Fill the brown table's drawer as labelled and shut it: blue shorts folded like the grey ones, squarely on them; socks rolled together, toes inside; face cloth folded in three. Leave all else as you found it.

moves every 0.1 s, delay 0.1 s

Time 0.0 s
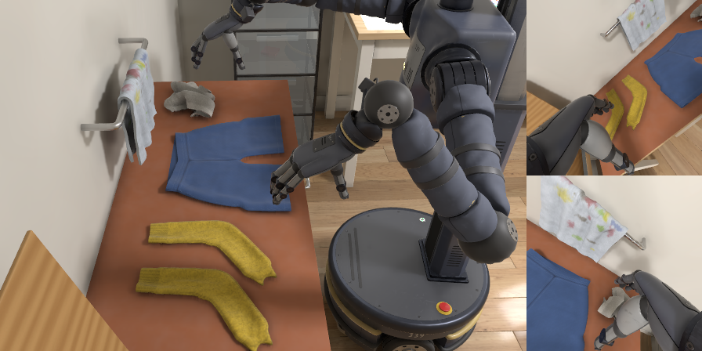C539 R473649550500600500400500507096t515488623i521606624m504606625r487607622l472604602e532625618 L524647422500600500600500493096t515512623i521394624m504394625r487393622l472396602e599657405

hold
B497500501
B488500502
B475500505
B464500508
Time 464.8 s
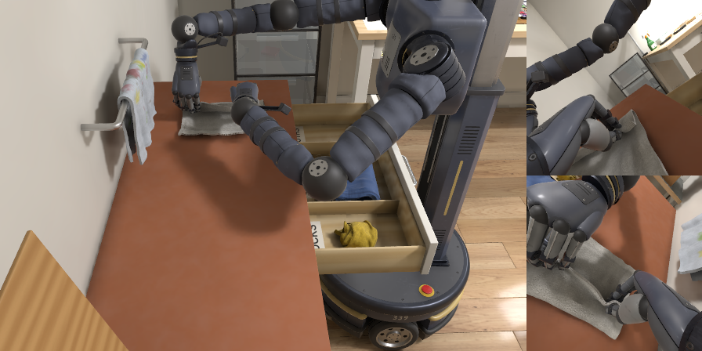C539 R453692567499596526503526404000t515540624i521555626m506554624r487555622l471558610e516643617 L493692568498584555503555416002t513461623i520445626m504444626r487443622l471443611e534666455

R501498493498500500500t500478501i500519499m498517501r501509499l501509499 L500497495495500500500t502520501i501481499m500485499r501491499l501490499
R501498493498500500500t500490500i500508499m499508500r501506499l501506499 L500497494495500500500t500509501i500493500m500492500r501495500l502494498
R500498494497500500500t500498500i500502499 L500497494495500500500t500501500i500499500m500496500
R500498493497500500500t500502500i500499500 L501498495495500500500
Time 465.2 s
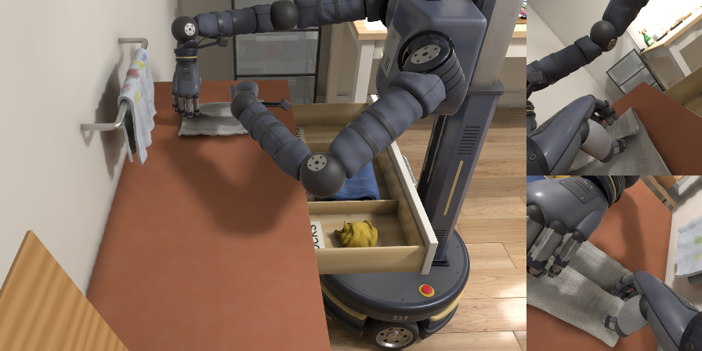C539 R453692565499597524503524403038t515519624i521573625m504572625r488569622l472572609e516643616 L493691566498587549503549413039t515480624i521426625m504428625r487430622l472429610e533662454

R500499493497500500500 L501497495495500500500l500498500
R501499493 L501498494495500500500i500501500
R501499494498500500500 L500498494495500500500
R500499494497500500500 L500498495495500500500
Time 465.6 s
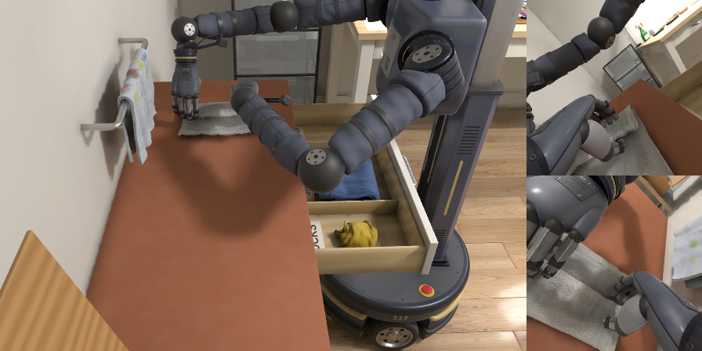C539 R453691562499598520503520402036t515521624i521573625m504573625r488573621l472575609e516644615 L493691563498590543503543410036t515479624i521427625m504427625r488428622l473425609e532658452

R500500496 L501498497496500500500
R500500498
L500500499
R500499500
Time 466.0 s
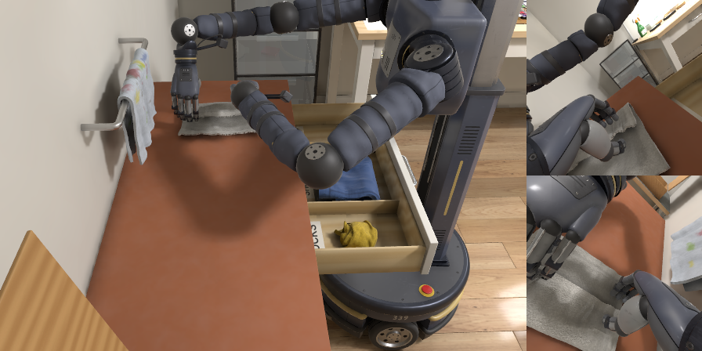C539 R453691560499598517503517402036t515521624i521573625m504573625r488573621l472575609e516644614 L493690561498593538503538407036t515479624i521428625m504427625r488428622l472425609e531656452

hold
hold
R500498499499500500500 L501498499498500500500
R500496496498500500500 L501496497496500500500
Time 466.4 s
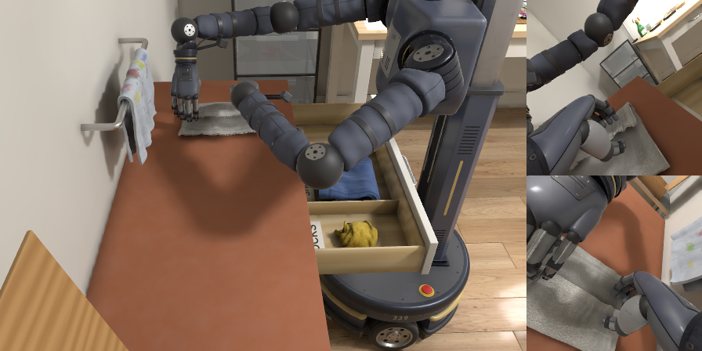C539 R453691560499598517503517402036t515521624i521573625m504573625r488573621l472575609e516644614 L493690561498593537504537407036t515479624i521428625m504427625r488428622l472425609e531656452

R500493493497500500500 L501494493494500500500e495483498
R501491489497500500500 L502492490491500500500e495480497
R501491487496500500500 L503492488490500499500e496482497
R501492485495500500500 L503493486490500499500
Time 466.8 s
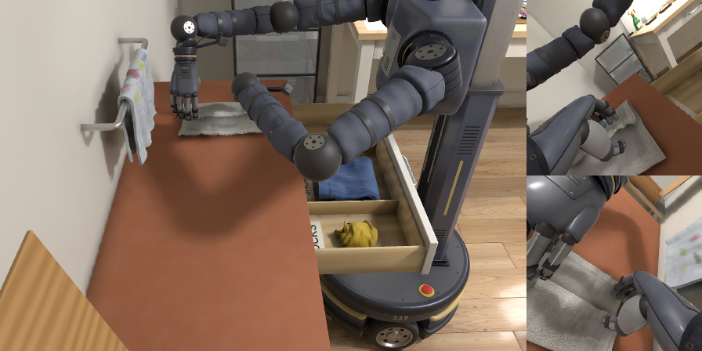C539 R453688556499599513503513401036t515521624i521573625m504573625r488573621l472575609e516643613 L494688557499596527504527404036t515479624i521428625m504427625r488428622l472425609e529650451

R500495483495500500500 L503495484490500500500
R500496482496500500500e499497490 L504496483491500500500
R501497481496500500500e498496490 L504497482491500500500
R501498481495500500500 L504497482492500500500
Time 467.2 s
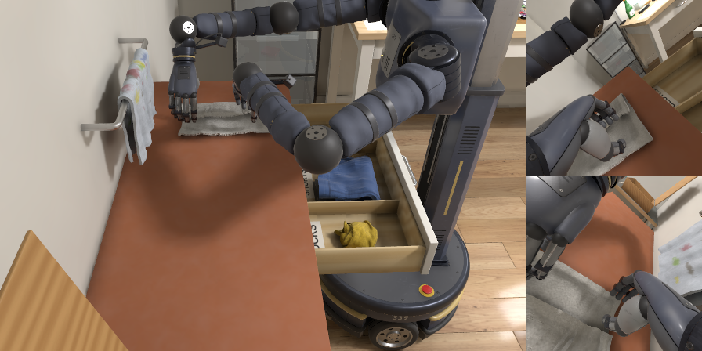C539 R453685548500600506503506400036t515521624i521573625m504573625r488573621l472575609e516643610 L496686550499599513504513401036t515479624i521428625m504427625r488428622l472425609e529643449

R500499486496500500500 L504498487494501500500
R500499491 L502499491496500499500
R500500496499500500500 L501500496
R500500499
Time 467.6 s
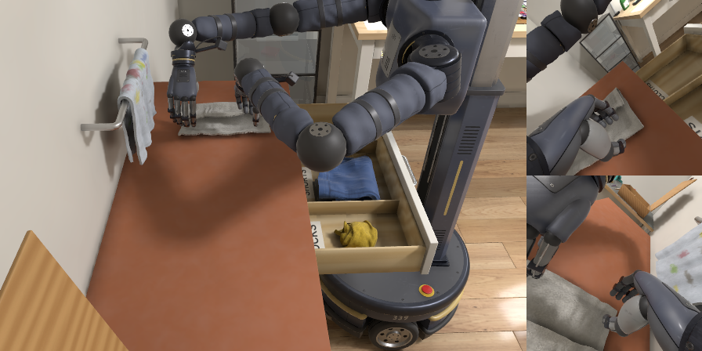C539 R454685542500600502504502400036t515521624i521573625m504573625r488573621l472575609e516642606 L497685544500600505504505400036t515479624i521428625m504427625r488428622l472425609e530640446

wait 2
L500500500
hold
R500502500 L500502500
R500504499 L499505500
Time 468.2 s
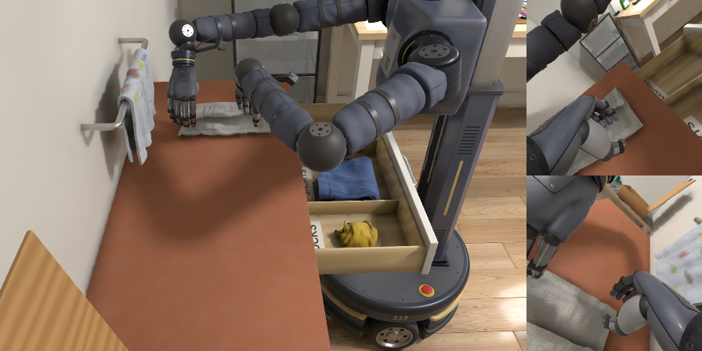C539 R454685542500600501504501400036t515521624i521573625m504573625r488573621l472575609e516642606 L497685544500600505504505400036t515479624i521428625m504427625r488428622l472425609e530640446

R499508497500499500500 L497508501500499500500
R499512496 L497511501500498500500
R499514496499499500500e500500494 L497513500500498500500
R499514498e500499497 L498514500500498501500
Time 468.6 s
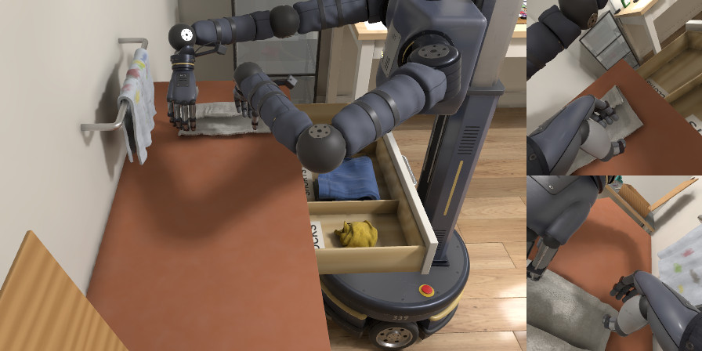C539 R453688541500600501504501400036t515521624i521573625m504573625r488573621l472575609e516643604 L496688544500600505505505400036t515479624i521428625m504427625r488428622l472425609e530642447

R499513499e500500497 L499514501
R500513500e500501498 L500513501
R500509500 L499509500500500500500
R500506500 L500506500
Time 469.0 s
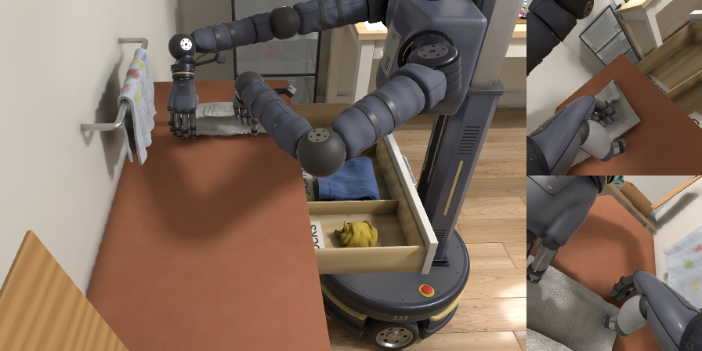C539 R453695541500600501505501400036t515521624i521573625m504573625r488573621l472575609e516643602 L495694544499600505507505400036t515479624i521428625m504427625r488428622l472425609e530644447

hold
hold
hold
R500503501t500504500i500496500m500496500r500496500l500495500 Lt500497500i500503500m500504500r500505500l500504500
Rt500505500r500495500 L500502501501500500500t500496500i500504500r500506500l500505500
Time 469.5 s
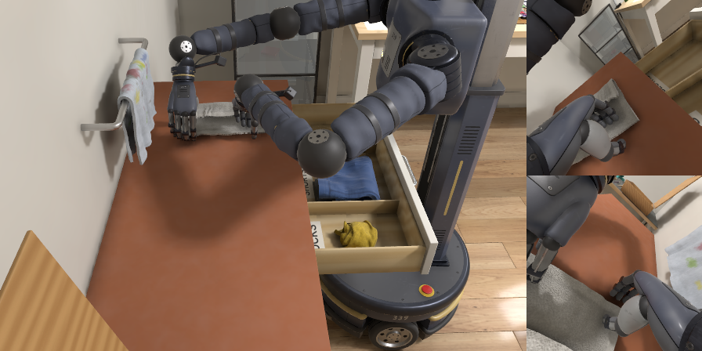C539 R453695541500600501505501400036t515521624i521573625m504573625r488573621l472575609e517643602 L495696544499600505507505400036t515479624i521428625m504428625r488428622l472425609e530645447

R500503502501500500500i500496500m500495500l500495500e498497501 Li500504500m500504500l500505500
R500503502t500505500i500496500m500495500r500495500l500495500e498495502 L500502502502500500500t500496500i500504500m500504500r500506500l500505500
R500503502t500505500i500496500m500495500r500495500l500495500 Lt500496500i500504500m500504500r500506500l500505500
R500503503500500499500i500496500m500495500r500495500l500495500 L499503502502500499500i500504500m500504500r500506500l500505500
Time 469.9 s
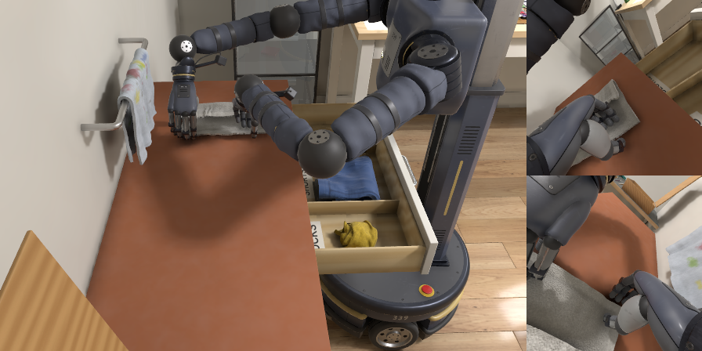C539 R453696541499600502505502400027t515525624i521567625m504567625r488567621l472568609e516642603 L495695545499600507507507401029t515477624i521433625m504433625r488435622l472431609e531645447

R500503503501500499500t500505500i500495500m500495500r500495500l500495500 L499503503503500499500t500495500i500504500m500504500r500506500l500505500
R500503503t500505500m500495500r500495500l500495500 L500503503503500500500i500504500m500504500r500506500l500505500
R500503503501499500500t501505500i500495500m500495500r500495500l500495500 L500503503t500494500i500504500m500504500r500506500l500505500
R499503503t501505500i500495500m500495500r500495500l501495500 L500503503502500500500t501494500i500504500m500504500r500506499l500505500
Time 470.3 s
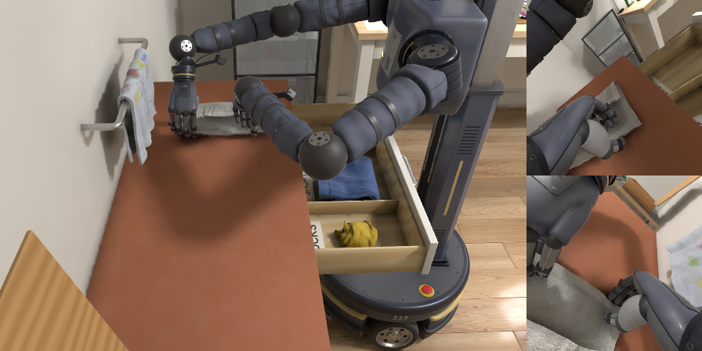C539 R453696542500600503505503400018t514529625i521562625m504561625r488561622l472562609e516641603 L495695546499600510507510401023t514475625i521437625m504437625r488442622l472437609e531646447

R499503503501500500500t501505500i500495500m500495500r500495500l501495500 L499503503503500500500t501493500i500505500m500504500r500506499l500505500
R500503503t500505500i500495500m500495500r500495500l500495500 L499504503503500500500t501493500i500505500m500504500r500506500l500505500
R500503503t500506500i500495500m500495500r500495500l500495500 L500504503503500500500t500493500i500505500m500505500l501505500
R500503503501500499500t500506500i500495500m500495500r500495500l500495500 L500504503t500493499i500505500m500505500r500504500l501505500
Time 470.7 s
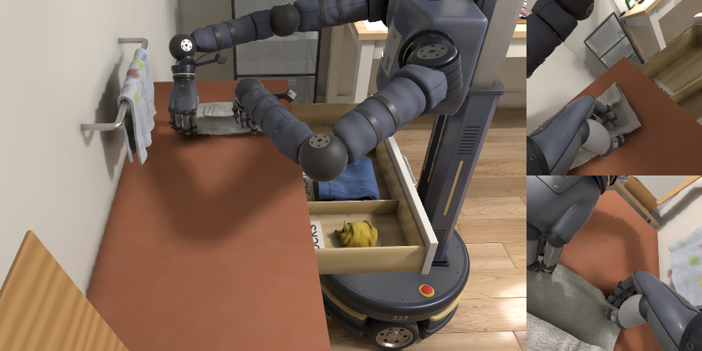C539 R453696543499600505506505400008t515534625i521557626m504555625r488555622l473556609e516641604 L495695547499599513507513401013t515470625i521442625m504442625r488449621l472443609e531647447

R500503502t500506500i500494500m500495500r500495500l500495500 L500504502502500500500t500492499i500505500m500505500l500505500
R499503502t501507499i500493499m500494499r500495500l500496500 L500504502t500492499i500506500m500505500l500505500
Rt501503499i500492498m500494499 Li500506499m500505500
Rt502520493i499488496m500494497 Lt500493500i500507499m500505500
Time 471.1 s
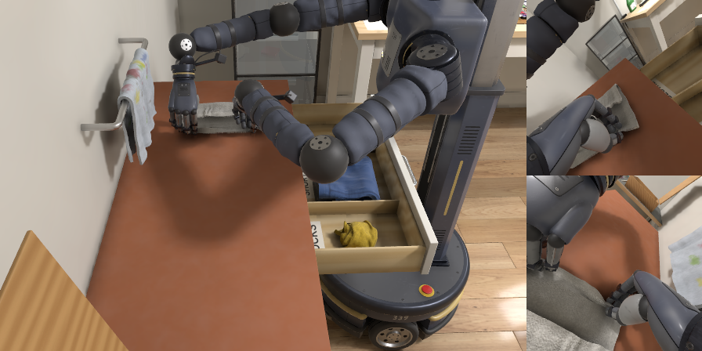C539 R453695544500600506506506400002t514536626i521554627m504552626r487549622l472550609e516641604 L495695548498599515507515401003t515465625i521447626m504447626r488453622l472449609e532648447

Rt504536484i498481491m501490494 Lt501496500i500504499
Rt507548474i497475487m501487492 Lt502481493i499511496m500505497
Rt507547474 Lt504465484i497519491m501509495
Lt507456475i496524487m501512493
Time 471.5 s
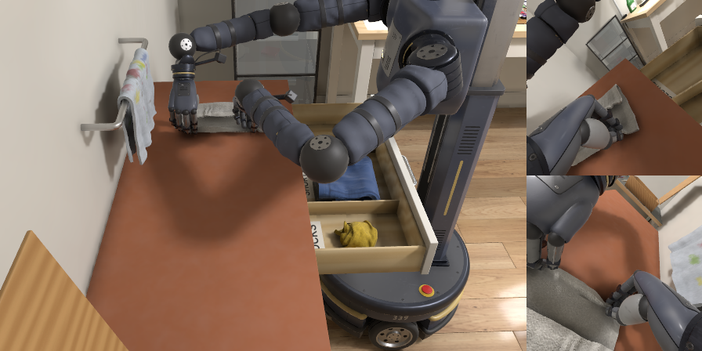C539 R453695544500600506506506400000t515537625i521553626m505551626r487548622l472549609e516641604 L495695548498599515507515401000t514463625i522450625m504452625r488453621l472451609e532648447

Lt507463478
R500502500 L500501500m500511494
R500500501 L500499501
R500497502499500500500 L500496502498500499500
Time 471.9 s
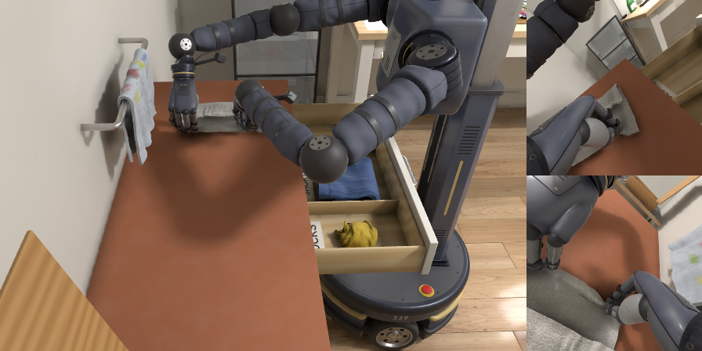C539 R453695545500600506506506400000t515537625i522553626m507552627r487547622l472549609e516641604 L495695548498599515507515401000t513452622i522453624m504452625r488453621l472451609e532648447

R500492504497500500500 L500492503497500499500
R501489506496500500500 L499489505496500500500
R500488507496500500500 L500488506496500500500t507467479
R500489507496500500500 L500489507496500500500
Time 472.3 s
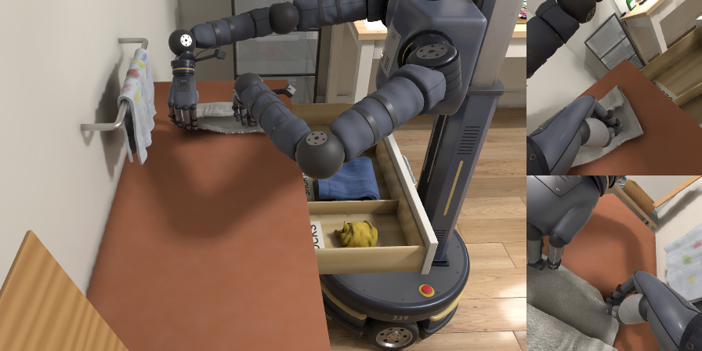C539 R453692546500600502506502400000t515538625i522553626m507552627r487547622l472549609e516641609 L495692550499599511507511401000t514452622i522453624m505452625r488453621l472451609e529645450

R500490508496500500500 L500491508495500500500
R500490509496500499500 L499491509495500500500t502502501i499498500m499499500r500496500l500496500e489488513
R500491511496500499500 L499492510495500500500e490488512
R500494509497500500500 L499494508496500500500t503486494i498508496m500503497
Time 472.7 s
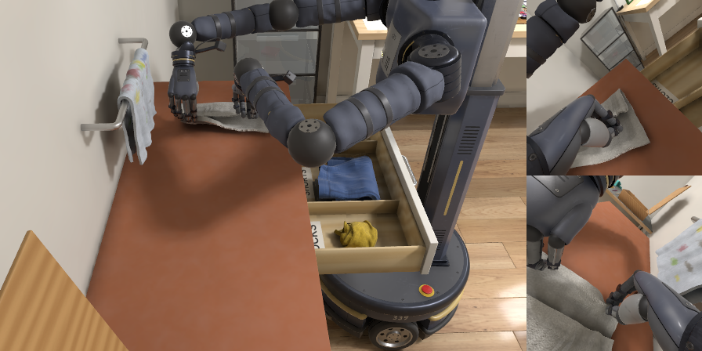C539 R453688549500600496506496400000t515538625i522553626m507552627r487547622l472549609e516641613 L495688552499600504507504400000t514453622i522452625m505452625r488452621l472451609e525641453

R500496506498500500500 L500496506497500500500t505477489i498516493m501507496
R500498503 Lt504478488i498515493m500506496
L500499501t503487493i500511496m500504498
Lt503496497i503507498m499502499
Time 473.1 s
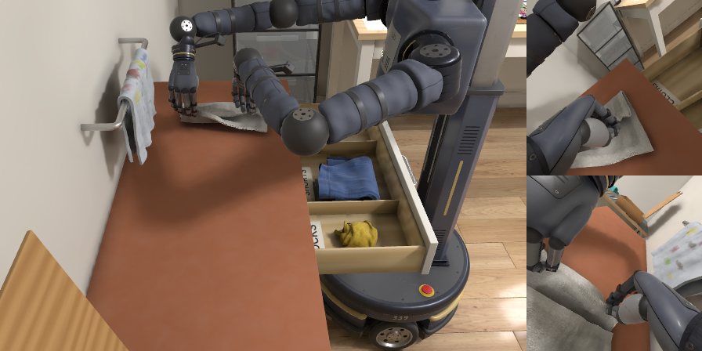C539 R452686552501600493506493400000t515538625i522553626m507552627r488547622l472549609e516641617 L495686555500600500507500400000t512452622i518447626m504450625r488449621l472447609e523639457

Lt502505501i501501500m500500501
Lt501505500i500501500
L500500499t501506501i501498501m499497501r500498500l500498500
R500499501 L500500498501501500500t500514501i502489502m498488501r499491501l500492501
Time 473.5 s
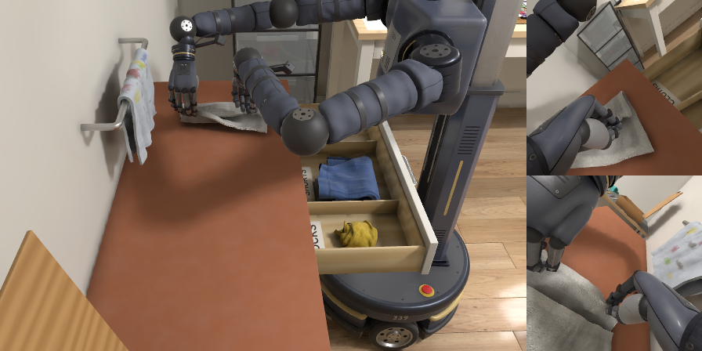C539 R452686552501600493506493400000t515538625i522553626m507552627r488547622l472549609e516641617 L495686555500600500507500400000t513455622i522448626m503450626r488449621l472447609e523639457

R500498502499500500500 L499500496501502499500t500522502i501484501m499481501r499480501l499483501
R500496503 L498500494501502500500t500521501i501479500m500479501r499484500l500481500
R500496503499500500500 L498501492502503500500i499489498m501487499r501491499l499487499
R500496503 L498501492502503500500t501506500i498491498m502494499r501494499l501493499
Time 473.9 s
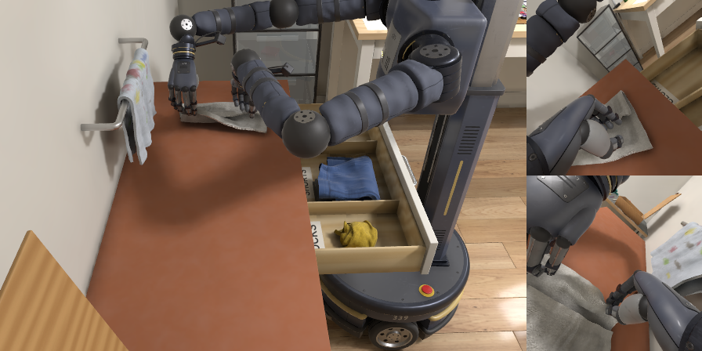C539 R452685553501600492505492400000t515538625i522553626m507552627r488547622l472549609e516641618 L494686553500600502504502400031t513477624i523432627m502430627r487432622l472430610e524640455

R500496504499500500500 L497500492502503500500
R500495504 L497500492502504500500t501500501
R500495505499500500500 L498501491502504500500i500499500
R500496504 L498501491502503500500m500501499
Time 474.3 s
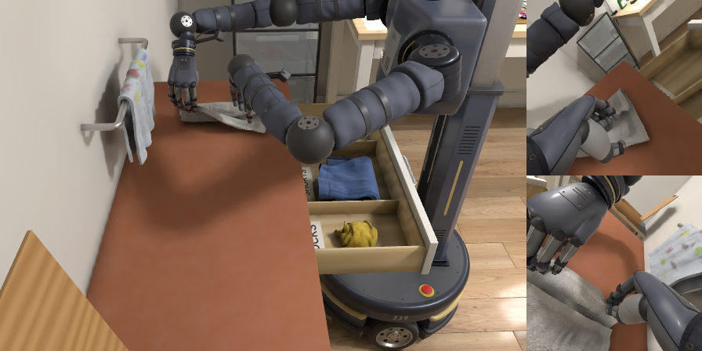C539 R452683554501600491505491401000t515538625i522553626m507552627r488547622l472549609e516641619 L493687550500600504500504400039t514480624i521427626m504427626r488427621l473426609e526641453

R500496504 L498500492502503500500t501499500i500501500
R500496503499500500500 L498500493502503500500
R500497503 L498500494502503500500
R501498502 L499500496
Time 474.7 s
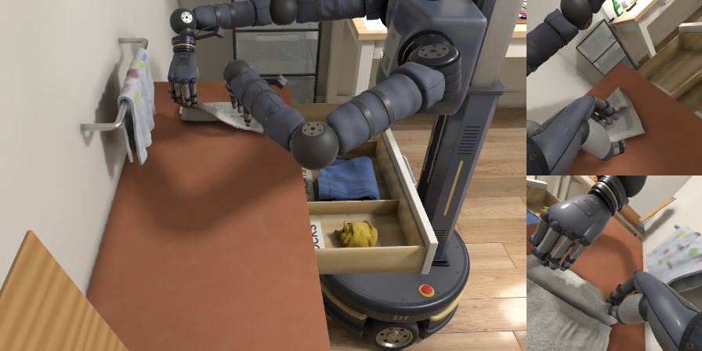C539 R452681556501599490505490401000t515538625i522553626m507552627r488547622l472549609e516640621 L492687546500600508495508400037t515479624i522427626m504428625r488427621l473425609e527643451

L499500498
R500499501
L500500500
hold
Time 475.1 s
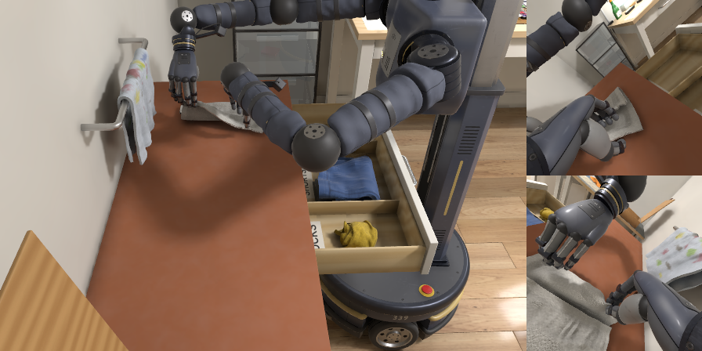C539 R452681556501599490505490401000t515538625i522553626m507552627r488547622l472549609e516640621 L492687545500600509493509401036t515479624i521427626m504428625r488427621l473425609e528643450

hold
L499500500501500500500
L496500500502499499500
L493501500505498499500
L492502501507498500500
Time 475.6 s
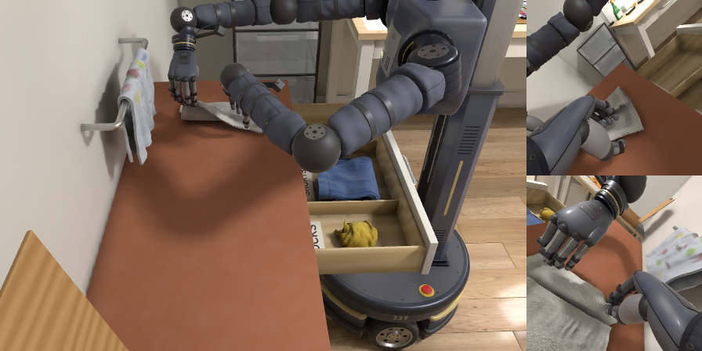C539 R452681557501599490505490401000t515538625i522553626m507552627r488547622l472549609e516640621 L490687545501599511495511401036t515479624i521427626m504428625r488427621l473425609e529645450

L492504501507498500500
L491504501508497500500
L493505501508497500500
L494505501508497500500
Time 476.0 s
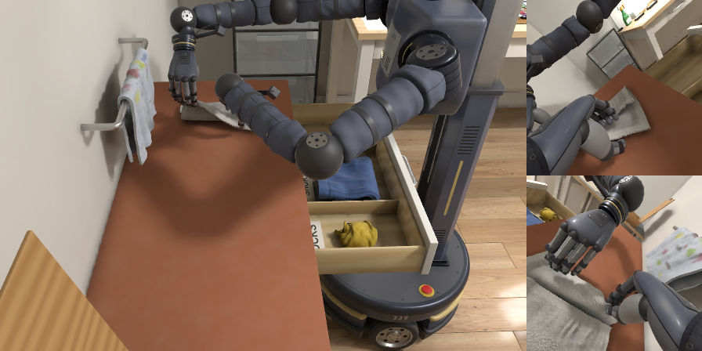C539 R452681557501599490505490401000t515538625i522553626m507552627r488547622l472549609e516640621 L487688546500598521498521402036t515479624i521427626m504428625r488427621l473425609e530648449

L495507501507498500500e505510498
L496509502507500500500e504509499
R500500500 L497509503506500500500
L498509503506500500500
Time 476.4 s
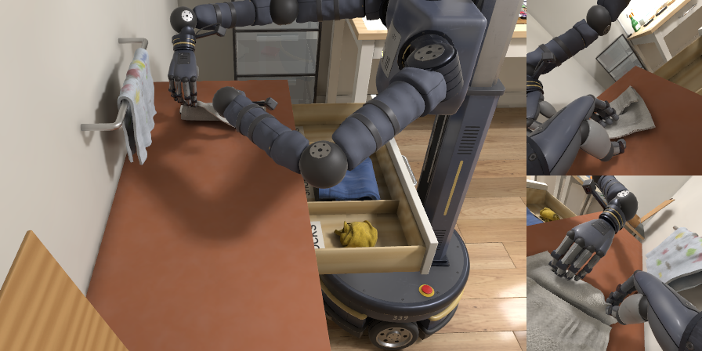C539 R452681556501599490505490401000t515538625i522553626m507552627r488547622l472549609e516640621 L485691547500595532500532405036t515479624i521427626m504428625r488427621l473425609e532652448

L499505505504500500500
L500502507
L500500510
L500499512
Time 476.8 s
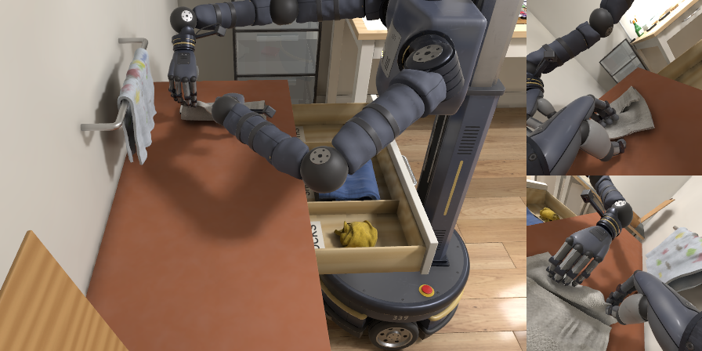C539 R452681556501599490505490401000t515538625i522553626m507552627r488547622l472549609e516640621 L484693549500593537500537407036t515479624i521427626m504428625r488427621l473425609e533656450

L501499512
L501500511
L501500509
L501500507
